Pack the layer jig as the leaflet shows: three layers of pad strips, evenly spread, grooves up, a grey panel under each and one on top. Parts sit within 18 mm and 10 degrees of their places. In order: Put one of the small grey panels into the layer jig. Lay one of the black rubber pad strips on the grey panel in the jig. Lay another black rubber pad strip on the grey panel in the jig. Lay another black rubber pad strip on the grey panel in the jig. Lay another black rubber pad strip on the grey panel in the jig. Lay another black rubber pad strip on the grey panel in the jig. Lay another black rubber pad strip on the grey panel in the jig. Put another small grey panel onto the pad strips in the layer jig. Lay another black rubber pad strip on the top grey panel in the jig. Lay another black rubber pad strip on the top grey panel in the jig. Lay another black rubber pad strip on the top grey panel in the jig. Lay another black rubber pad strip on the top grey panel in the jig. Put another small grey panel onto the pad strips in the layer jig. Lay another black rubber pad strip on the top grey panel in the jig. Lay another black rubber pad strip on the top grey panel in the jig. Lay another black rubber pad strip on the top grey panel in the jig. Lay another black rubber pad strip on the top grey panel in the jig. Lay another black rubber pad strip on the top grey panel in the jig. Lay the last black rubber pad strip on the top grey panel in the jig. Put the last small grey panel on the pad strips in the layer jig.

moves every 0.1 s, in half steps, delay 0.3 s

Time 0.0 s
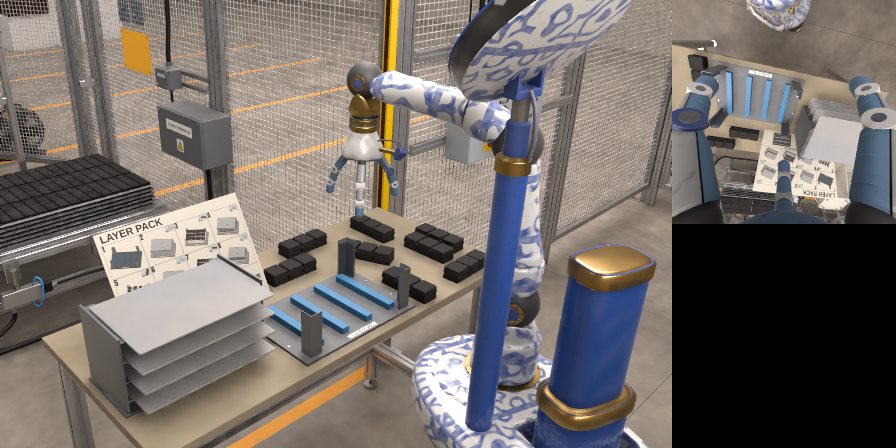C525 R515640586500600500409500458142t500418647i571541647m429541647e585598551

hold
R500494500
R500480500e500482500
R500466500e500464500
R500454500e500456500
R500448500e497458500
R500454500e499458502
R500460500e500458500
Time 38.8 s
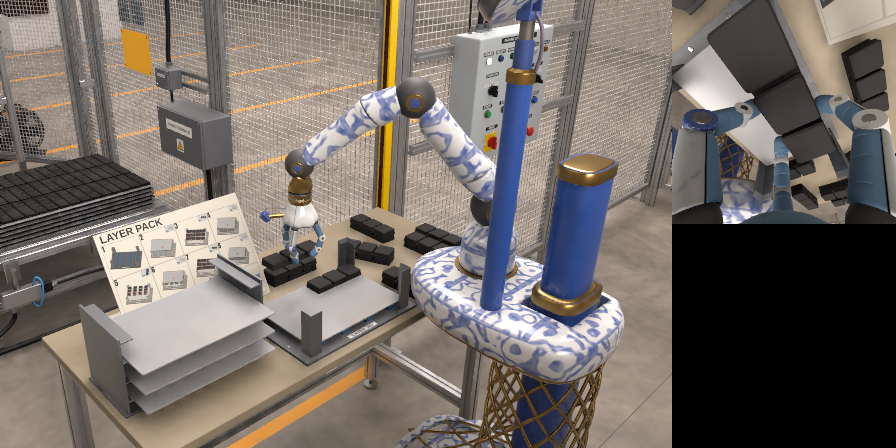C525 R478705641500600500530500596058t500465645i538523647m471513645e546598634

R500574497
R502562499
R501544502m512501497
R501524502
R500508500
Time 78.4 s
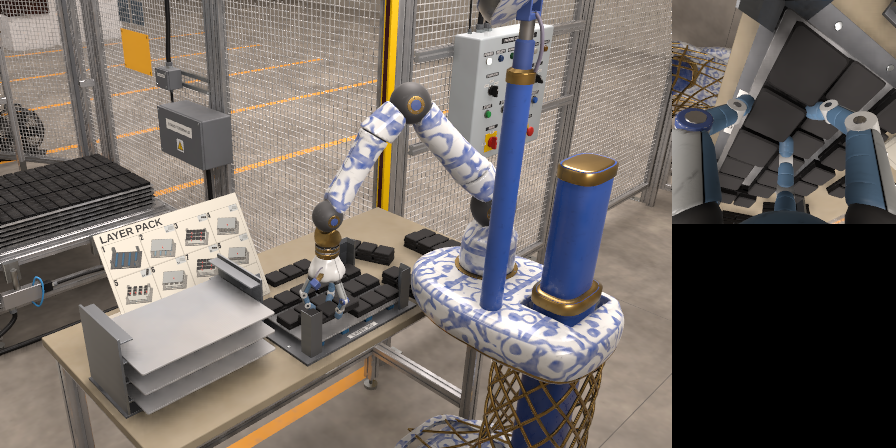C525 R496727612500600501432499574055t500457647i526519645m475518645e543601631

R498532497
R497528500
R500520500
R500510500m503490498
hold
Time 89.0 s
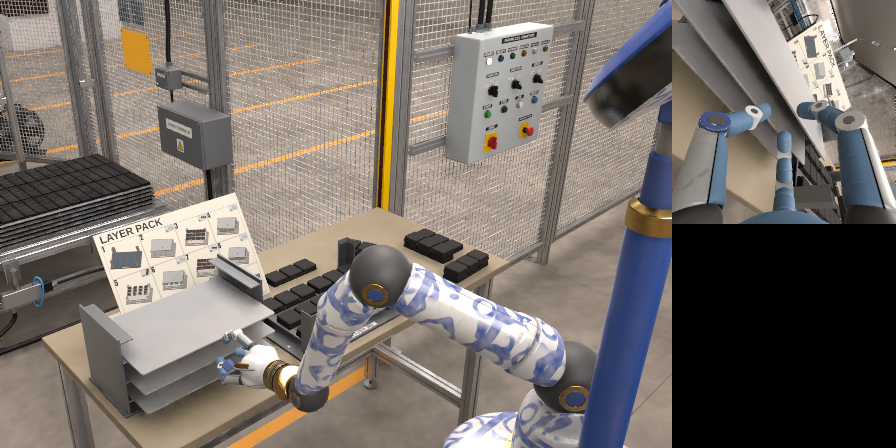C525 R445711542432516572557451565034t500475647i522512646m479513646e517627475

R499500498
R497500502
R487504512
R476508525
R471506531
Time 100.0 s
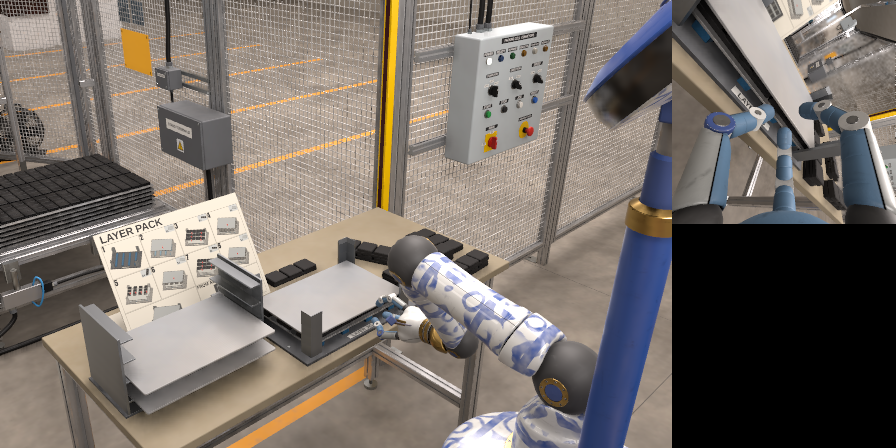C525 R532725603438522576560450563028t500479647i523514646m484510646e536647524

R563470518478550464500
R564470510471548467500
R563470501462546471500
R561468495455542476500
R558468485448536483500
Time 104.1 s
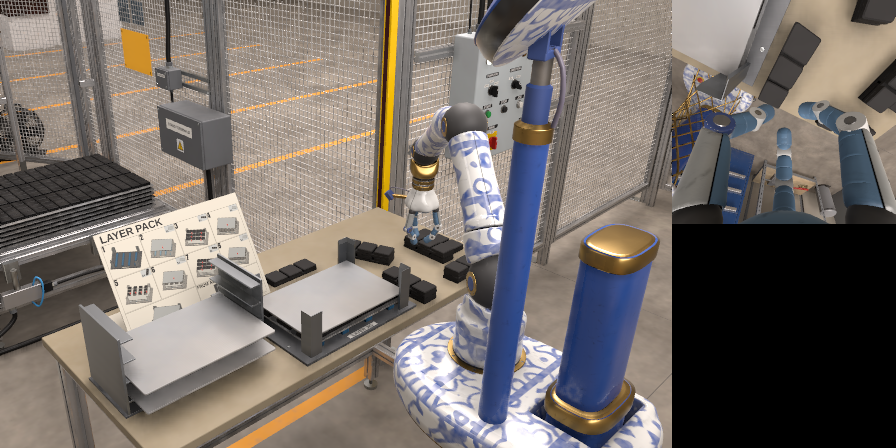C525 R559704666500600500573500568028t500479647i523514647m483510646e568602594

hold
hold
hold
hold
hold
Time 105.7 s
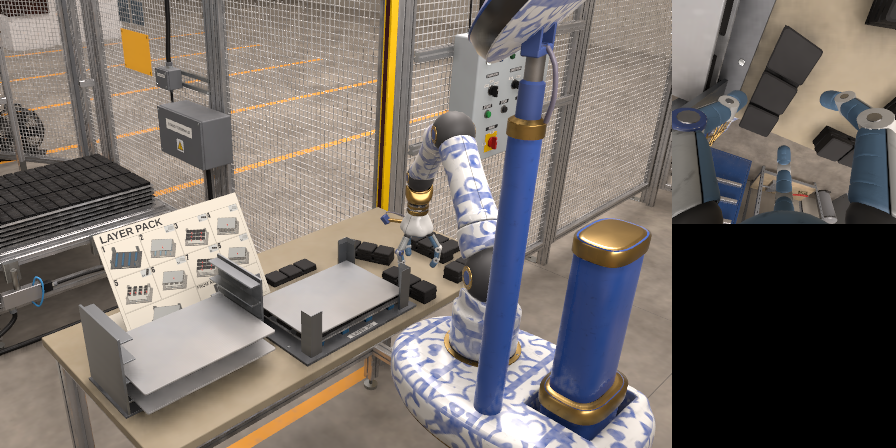C525 R558725670500600500573500568089t500447647i546526647m455526647e565611607

hold
hold
R500516497500498500500
R498534494
R498544494
R500544497
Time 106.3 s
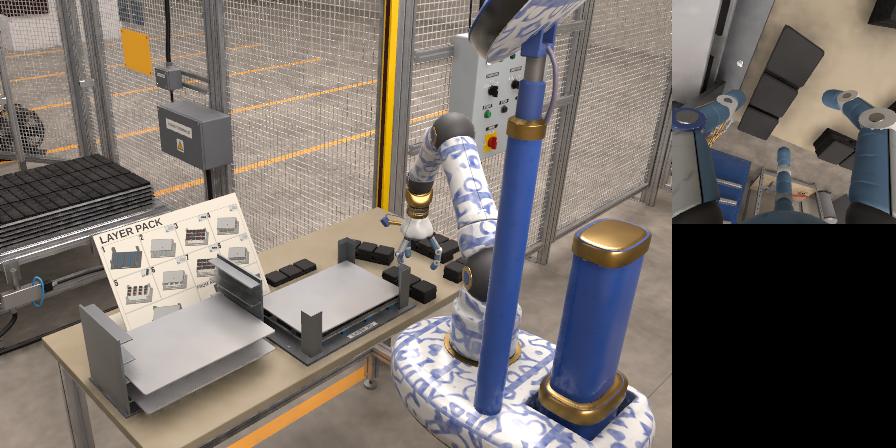C525 R558726670500600500573500568092t500446647i547527647m453527647e565612608

R502536499
R500526500
R499514498
hold
hold
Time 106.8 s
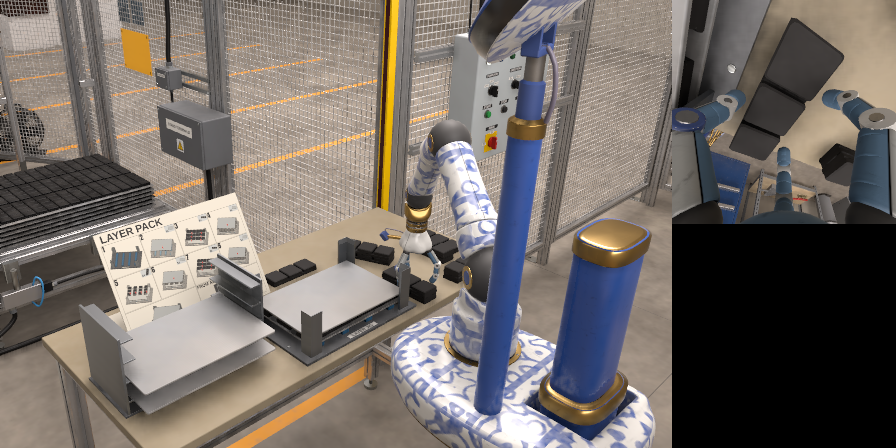C525 R558737669500600500573500568092t500446647i547527647m453527647e564617612

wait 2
Rt500505500i496498500m505497500
Rt500511500i491495500m510495500
Rt500512500i490494500m511494500
Rt500512500i490494500m510494500
Rt500497500i490494500m502498500
Rt500505499i495497499m505496499
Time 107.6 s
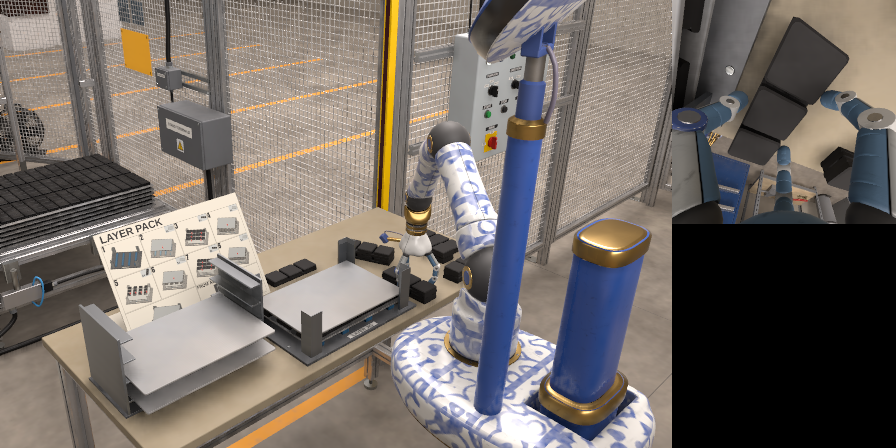C525 R558738669500600500573500568083t500451647i543525647m458524647e564618612

Rt500511497i492494497m511493497
R500500500t500518496i489492496m516490496
R500488500i489491496m513490496
R500466500t500518496i488488496m510489496
R497440500t500518496i491488497m508488497
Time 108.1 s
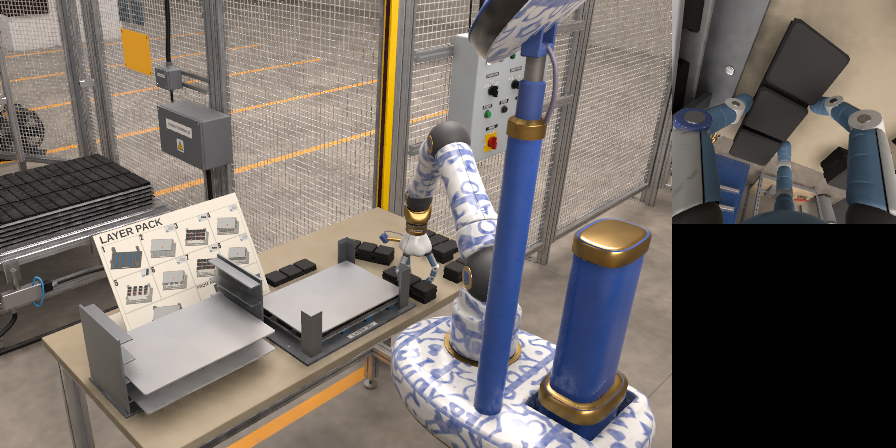C525 R558738669500600500573500568067t500455647i534521647m466521646e564618612

R492418499t500516497m507488497
R481404494498500501500
R466398490i493488497m507488497
R448402486
R433412483i495488497m507488497
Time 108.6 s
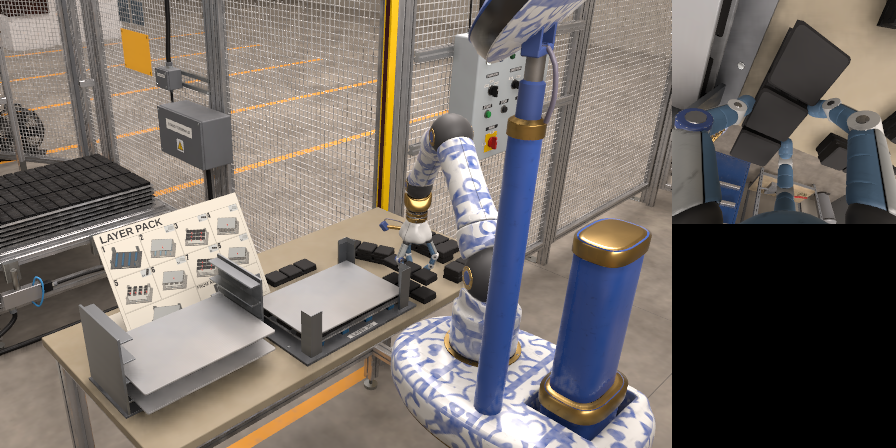C525 R557726669500600500573500569059t500457646i530520645m471519645e564611607

R426428480
R426448480
R431478481m505488497e482496489
R439506485
R452536488i496488497m504488497
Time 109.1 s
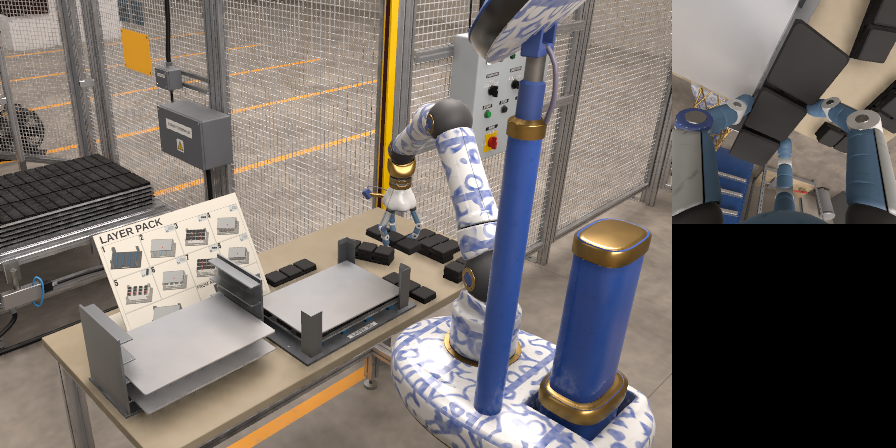C525 R542702665500600500573500569059t500456647i530518645m471518645e560601595

R464562492
R478574494
R489570495501500502500
R495556496
R499540498
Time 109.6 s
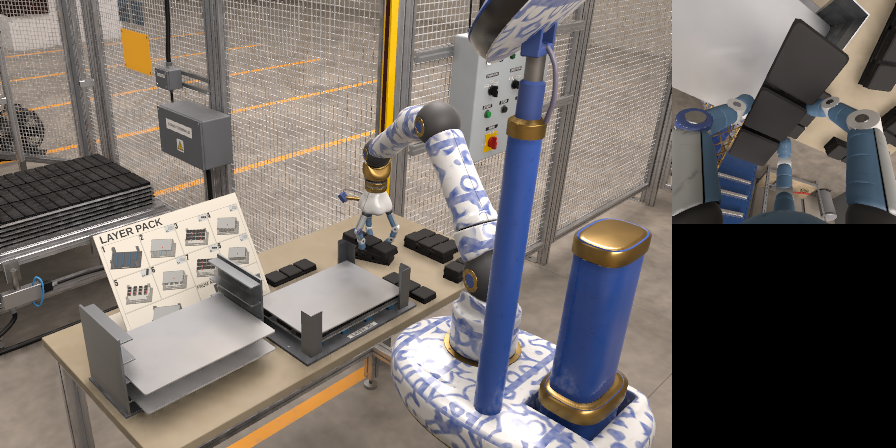C525 R527706661500600499573500568059t500456647i530518645m471517645e553603596

R500524500
R500510500
hold
hold
hold
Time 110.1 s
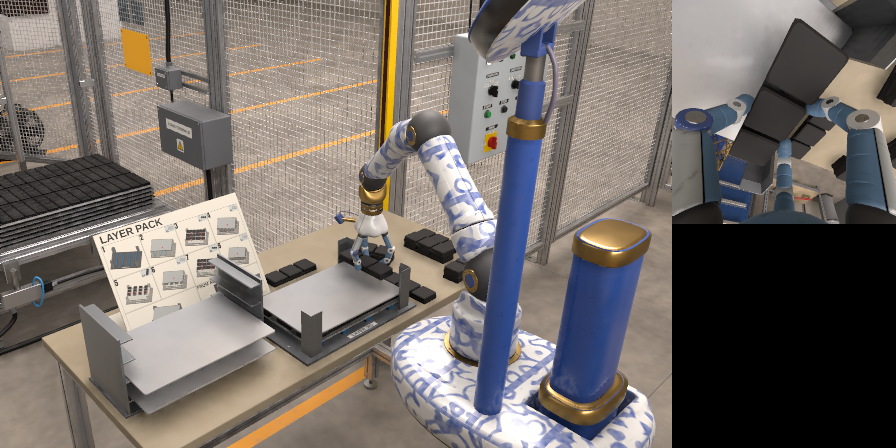C525 R525720661500600500573500568059t500456647i530518645m471517645e550609601

Rt500518496i497489498m503488498
R500500500
R499510496
R500522493
R499530496
R499532498
R499526498
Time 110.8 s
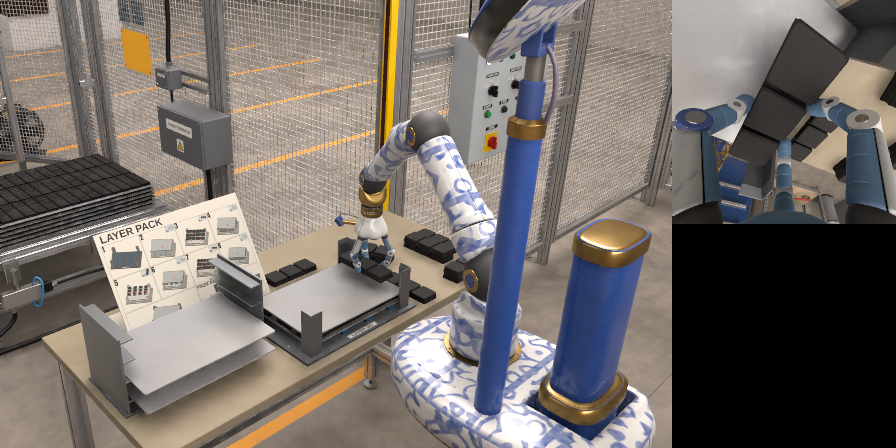C525 R525722660500600500573500568060t500456647i530518646m470517646e550609601

R499518498
R500510500
hold
hold
Rt500514497i497492498m503491498
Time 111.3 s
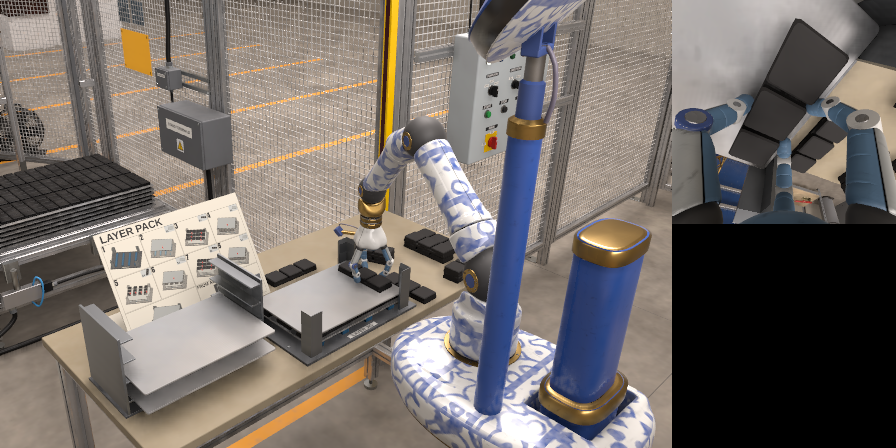C525 R525729660500600500573500568060t500456647i531518646m470517646e549613603

R500498500t500505500i499497500m501497500
R500496500t500499500i501500500m499500500
R500496500t500499500i501501500m499501500
R500494500t500499500i502501500m498500500
R500490500t500499500i503501500m497500500
R502480499500500497500t500496499i507503500m493503500
R506470501i510504500m489505500
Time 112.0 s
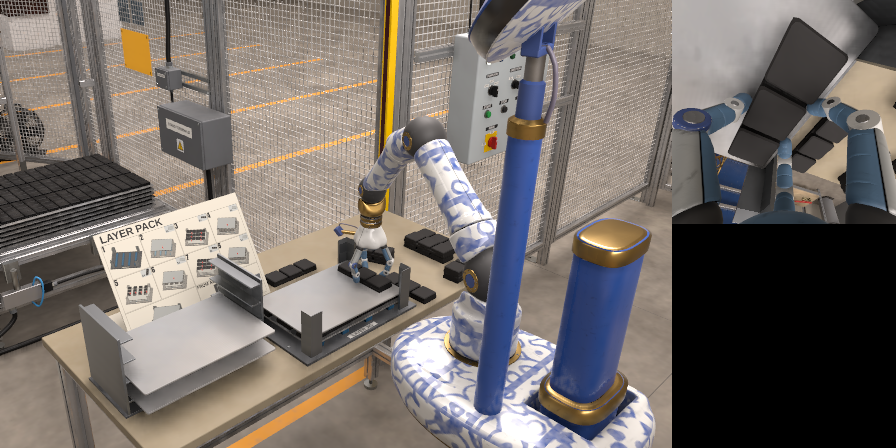C525 R525729660499600500573500568063t500453647i531519646m470519646e549613603

R522462509500496500500m491504501
R544460520500492500500t500502500i504502501m496502501
R570470531500488500500t500504500
R588484539500482500500
R602496544499480498500
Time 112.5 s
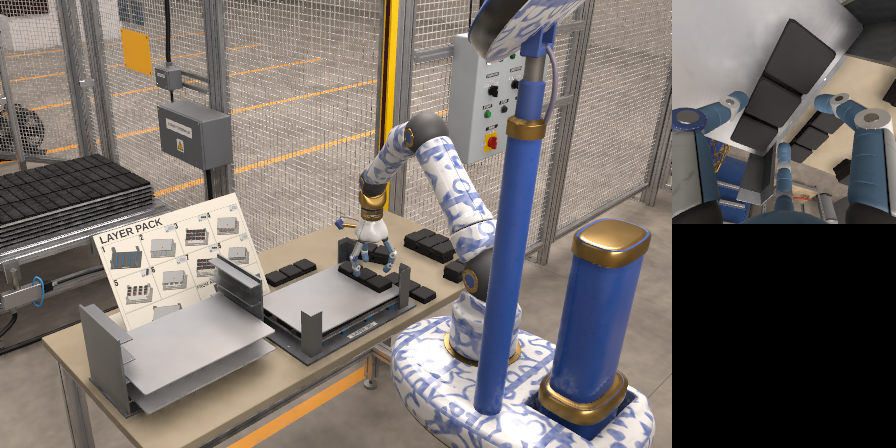C525 R527722660500600500572499569080t500449646i540523646m460523646e550609601

R606502546499478498500
R606504546500478500500
R608504545500478500500
R608504545500476500500e565524527
R606502546502476499500e566528526
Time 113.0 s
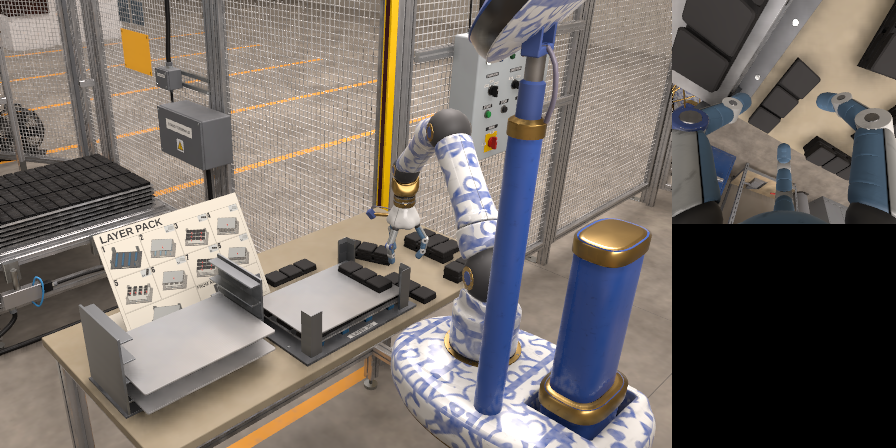C525 R551718671501600500559500580079t500452646i541524647m459523647e564609606

R607504548502478499500
R605504545500478500500
R598506542500480500500
R590508538502484499500
R574514530502488499500
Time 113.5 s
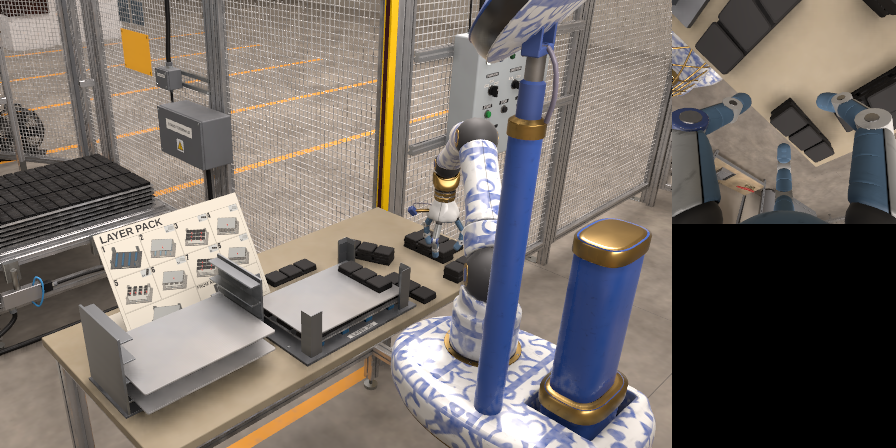C525 R581719684500600500540500592079t500452646i541524647m460523647e581617613

R555518524502492499500
R531522515502496499500
R514524505
R504514502
R500504500
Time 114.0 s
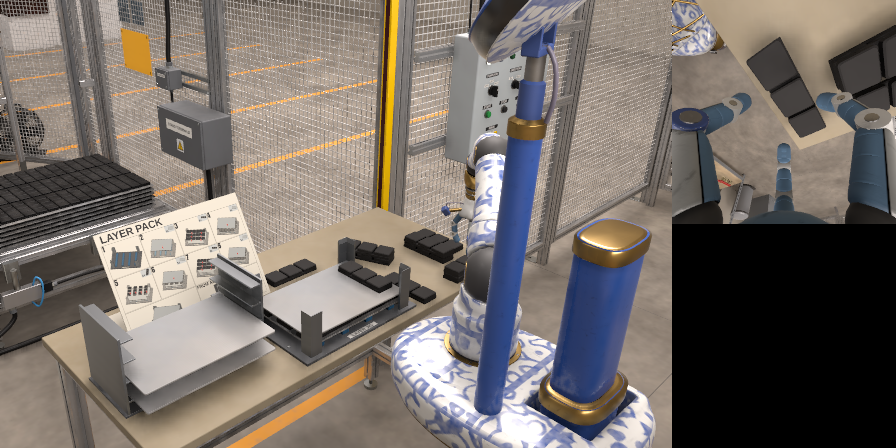C525 R603722693500600500526500596079t500452646i541524647m460523647e593629619

hold
hold
hold
hold
R499518498500498500500t500495500i505503500m495503500
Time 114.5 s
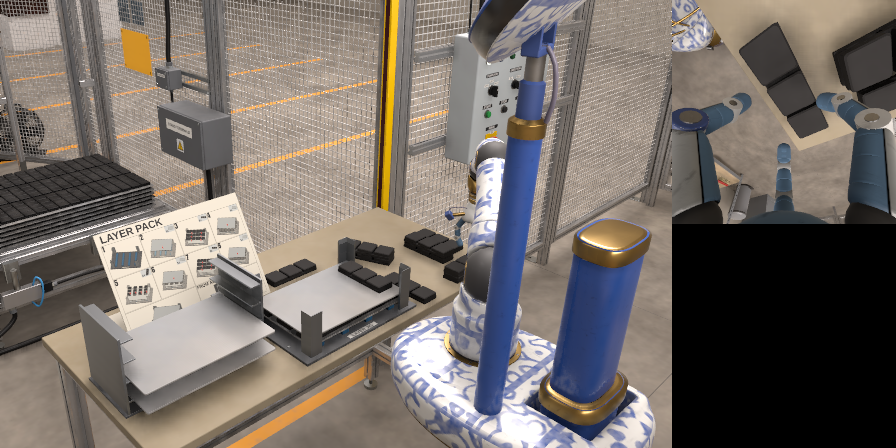C525 R605726694501600500526500597079t500452646i541524647m460523647e593632620

R499536498t500494500i506503500m494504500
R499544498
R500546497
R499536498
R500526500m499500500
R500514500501500502500
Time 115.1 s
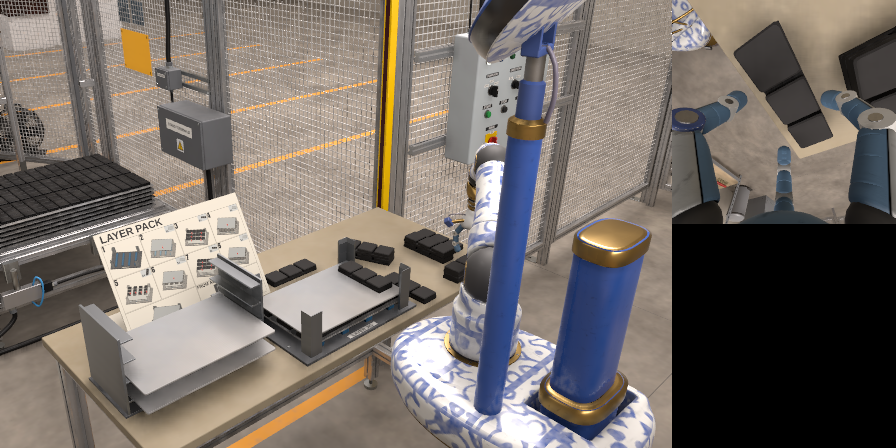C525 R605732694501600500525500597090t500447646i546526647m455527647e594635621

hold
hold
hold
Rt500506500i495498500m505497500
Rt500511500i491495500m509495500
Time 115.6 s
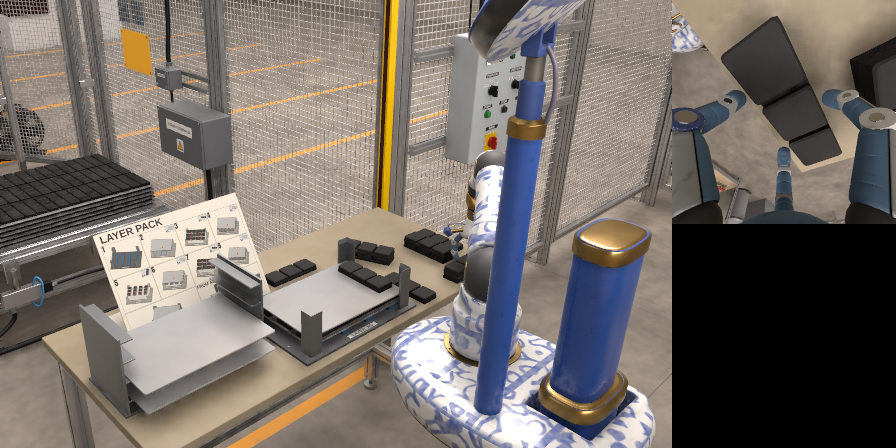C525 R605739694500600500525500597091t500447646i547527647m453527647e594638622

Rt500512500i490494500m510494500
Rt500512500i494496500m510494500
Rt500507501i499500500
Rt500503499i493496498m505498498
Rt500506498i484490496m510496497
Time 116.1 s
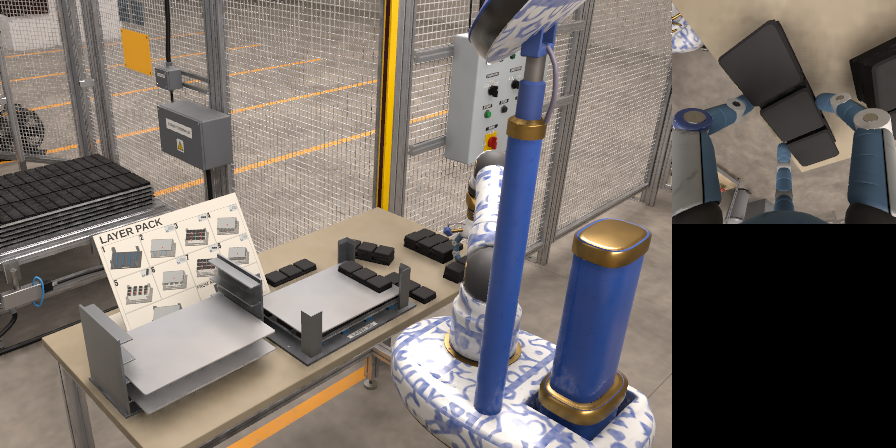C525 R604739694500600500525500597072t500457646i540523647m462522647e594638622

Rt500510497i479487495m514494496
R500486500i481488495m513495497
R500462500499498498500t500514497i479487495m515495497
R495436496497492500500m514499497
R485414493500480500500t500510497i481488495
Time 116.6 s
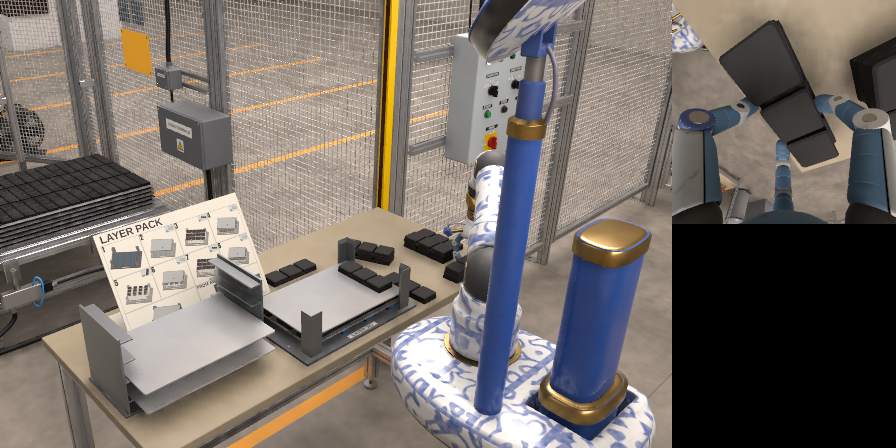C525 R604738694500600500525500597063t500461646i538522646m467517645e594638622

R471408487500472500500t500508498i481487495m513501497
R455414479498468501500m513501497
R437430469498466501500
R418444459498460501500
R403460452499456498500m513502498
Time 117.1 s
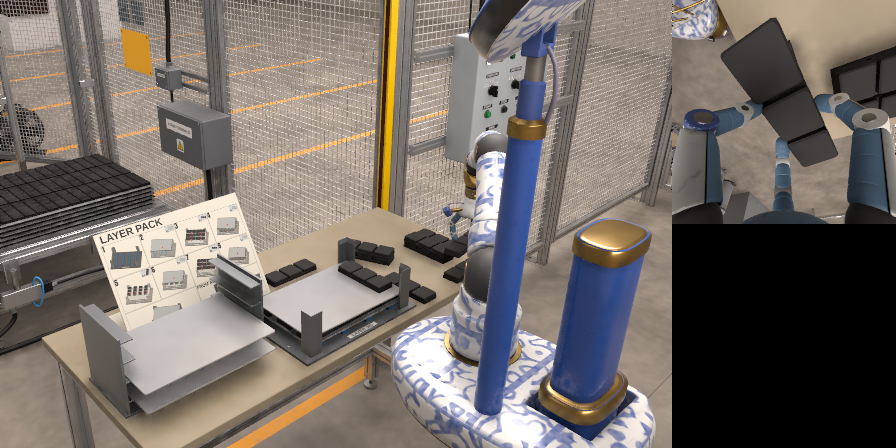C525 R600718691500600500509500600059t500466645i539522647m470515645e592626617

R395478448499454498500
R391490446498454501500
R390496445498452501500i478489495m511494496e474470475
R390498445498452501500
R391498446498452501500
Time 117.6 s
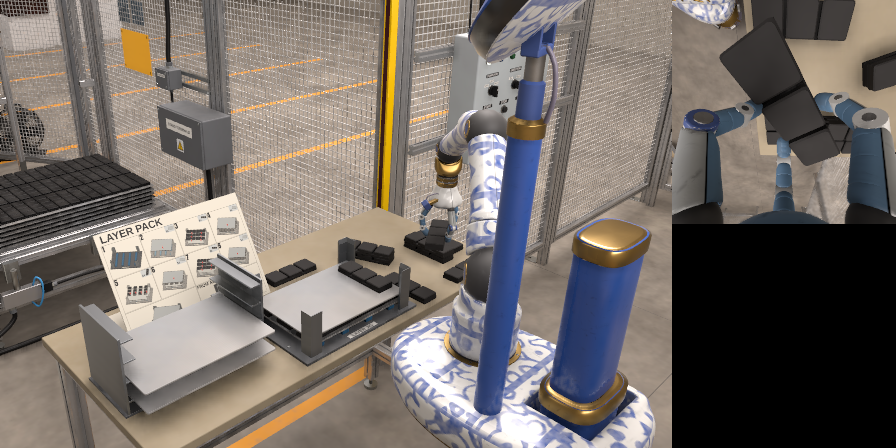C525 R575707679501600500470500595059t500466646i540521647m471517646e583610607

R390498445498452501500
R390498445498454501500t500508498i481487495m513499497
R391500446498456501500
R391504446498456501500
R394512447498458501500t500509497i481487494m512501497
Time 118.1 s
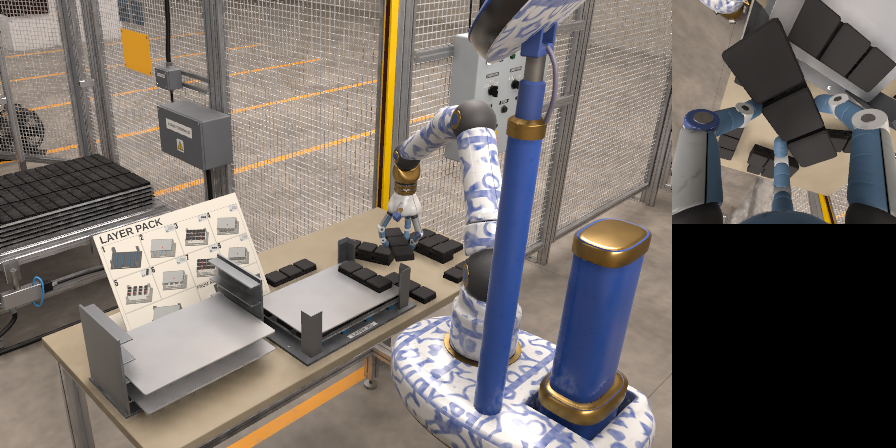C525 R545707664501600500430500572057t500466646i538522647m470513645e574603601

R399520447498462501500
R416532457500466500500
R437542469500474500500
R463544480498484501500t500508498i480486495m512500497
R484538492500492503500
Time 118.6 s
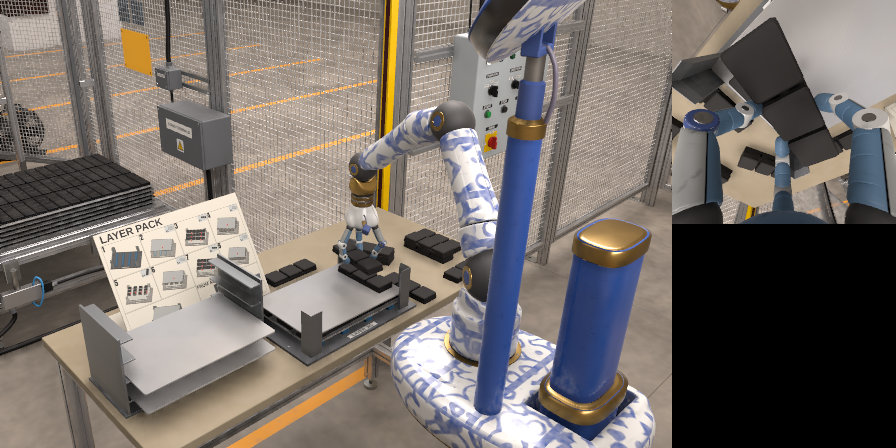C525 R516711649500600500408501539057t500467645i539522647m472514645e563603599

R496524498
R500510500
Ri478489495m510496497
hold
hold
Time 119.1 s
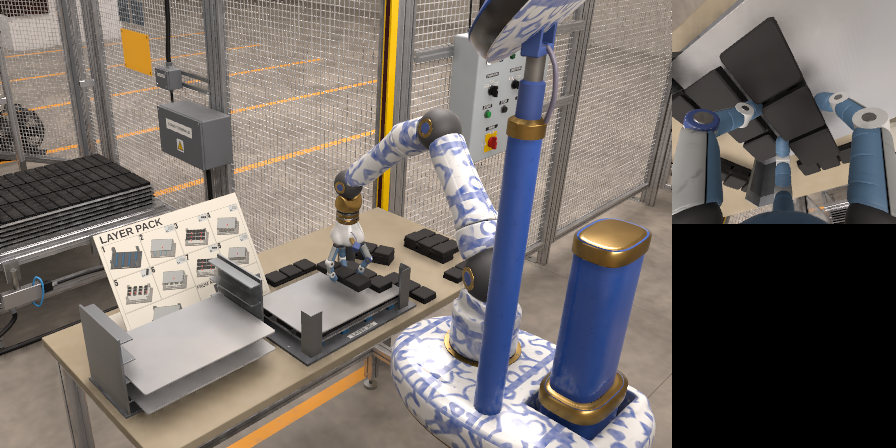C525 R509720646500600500404500529057t500466645i540521647m472514645e557608602

hold
R498512501500498500500i481487495m512499497
R495524504502494499500
R495530504
R497532500
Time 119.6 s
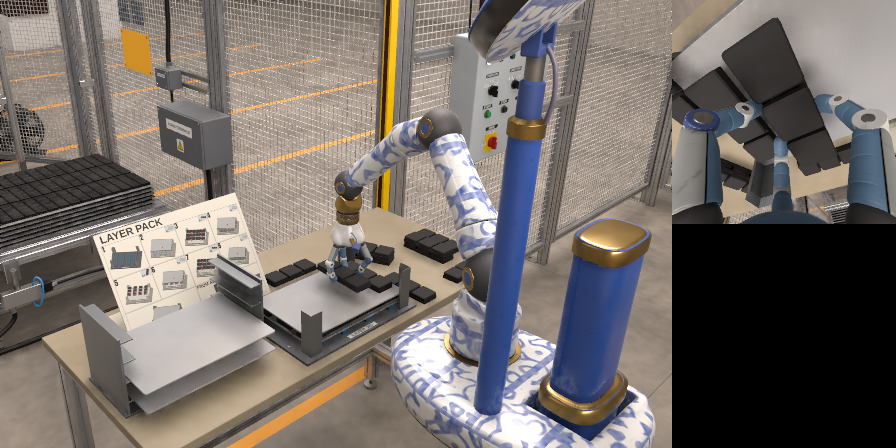C525 R509721646500600500404500529057t500466645i538522647m471512645e557608603

R500528500
R500520500i481486495m512500497
R500510500
hold
hold
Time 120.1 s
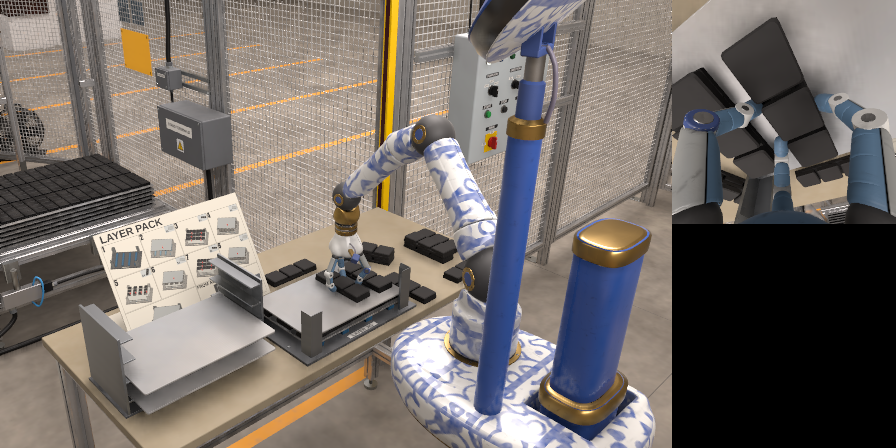C525 R509729647500600500404500527057t500466646i539522647m471513645e554612605

R500500500t500504499i490493498m506500499
R500498500t500501500i499500500m500499500
R500496500t500499500i501500500m499500500
Rt500498500i501500500m499501500
R500494500t500498500i501500500m498502500
R500490500t500497500i501500500m498503500
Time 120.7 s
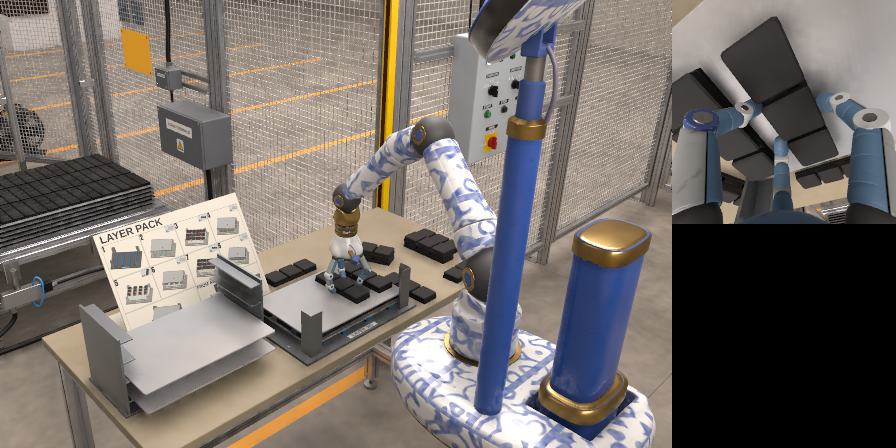C525 R509729647500600500404500527059t500465646i541523647m470512645e554613606

R503478500t500489500i505503499m489509500
R507466502500498500500i505504500m490510501
R525456511498486501500t500493501i503503500m493507501e536480496
R549450519498472501500i499500500e554478495
R571454529500458500500i497498499e562478497
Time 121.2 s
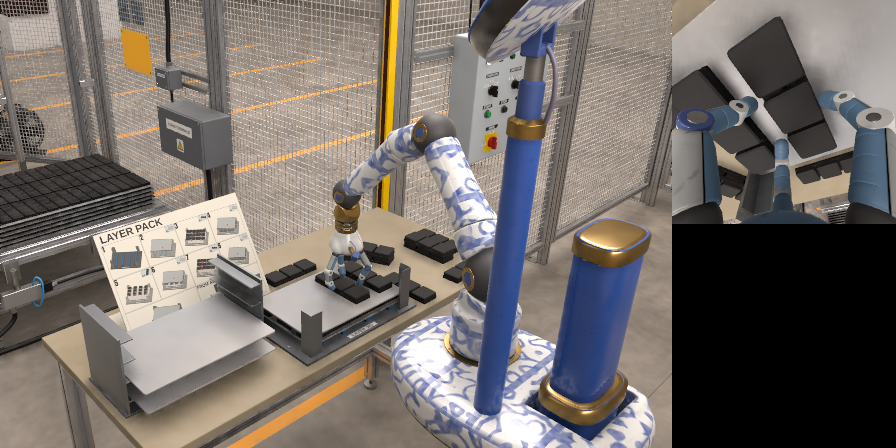C525 R509725647500600500404500526074t500457646i545525647m464518646e555611605

R583460536500446500500i496498500
R587464538500440500500i496498500
R586466536499440498500i496498500
R583468536500442497500
R580470535502444499500i499499500
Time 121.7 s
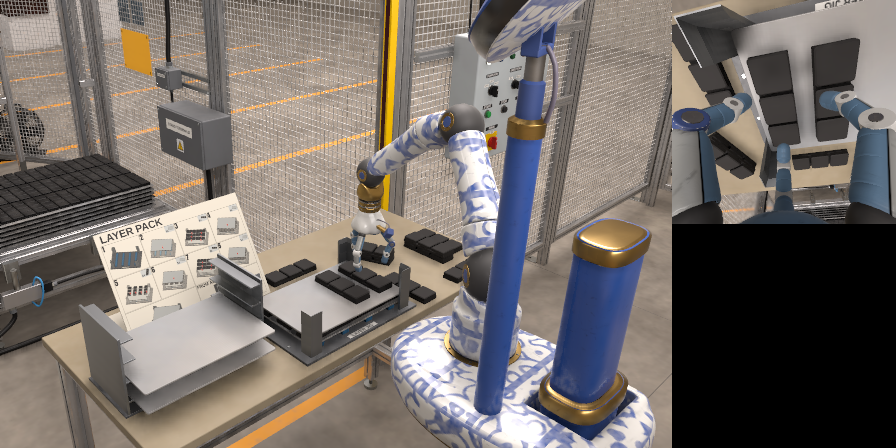C525 R526713654499600500401499490080t500453647i544525647m459523646e569606603

R573474531500452500500
R565484527500460500500
R548510522500470500500
R532538514499478498500
R518566507499488498500
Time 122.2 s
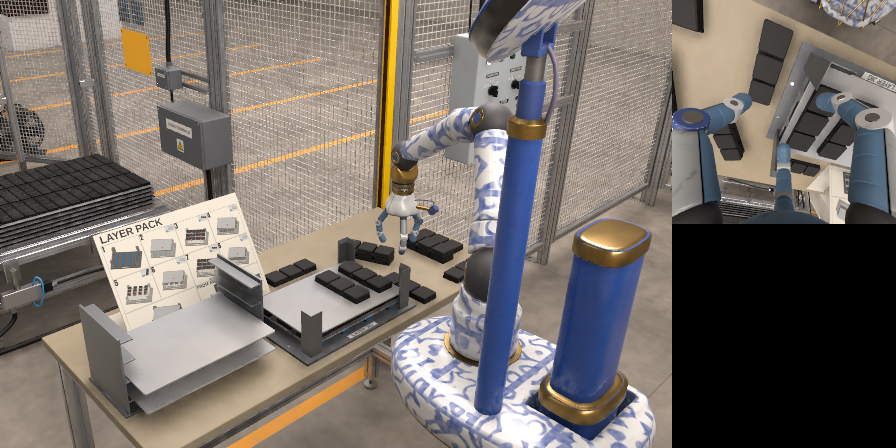C525 R547705663500600500418500442078t500453647i541524646m459523647e585604602

R506582501
R499582498
R499572498
R500552500503500500500
R500534500e502520513
